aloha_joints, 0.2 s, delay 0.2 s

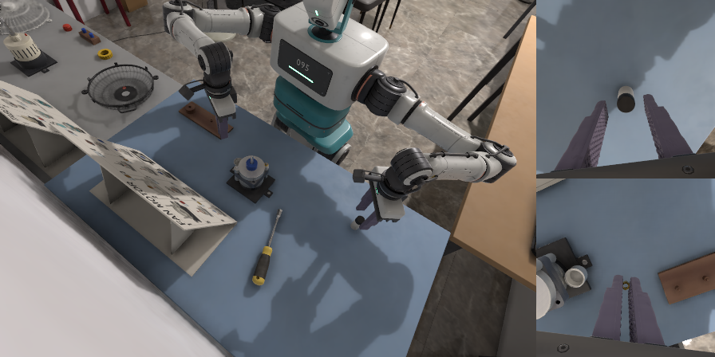R joints 102 22 -82 96 -77 102 -82, 424 -58 1062, -1 0 -100, -36 -93 1, 9. L joints 103 92 -84 123 100 -106 -14, 312 415 1025, 0 0 -100, -72 -69 0, 47. Torso joints 368. Base. Camera 757 398 1715, -41 -32 -85, -70 71 8
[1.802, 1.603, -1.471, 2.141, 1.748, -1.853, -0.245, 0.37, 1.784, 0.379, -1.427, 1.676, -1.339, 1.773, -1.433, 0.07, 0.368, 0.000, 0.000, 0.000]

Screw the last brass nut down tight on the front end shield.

[1.802, 1.603, -1.471, 2.140, 1.750, -1.853, -0.246, 0.37, 1.816, 0.086, -1.436, 1.318, -1.374, 1.778, -1.508, 0.00, 0.368, 0.000, 0.000, 0.000]
